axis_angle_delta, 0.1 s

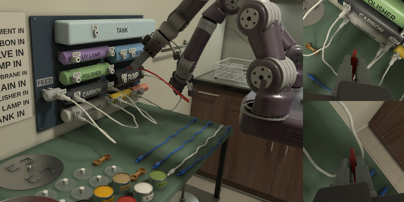R 495 -132 1019, 40 -59 -70, -46 -79 40, 12. L 539 157 1171, 58 29 -76, 47 -88 2, 11. Base. Camera -69 1041 1398, 49 -81 -32, -85 -53 6

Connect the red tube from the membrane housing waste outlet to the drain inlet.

right position: 3.9 -0.4 -0.1; rotation: -0.31 0.13 0.94 9.3; gripper: 0.0
left position: 1.4 -2.3 1.5; rotation: 0.01 -0.04 -1.00 4.7; gripper: 0.0
base: 0.0 0.0 0.0
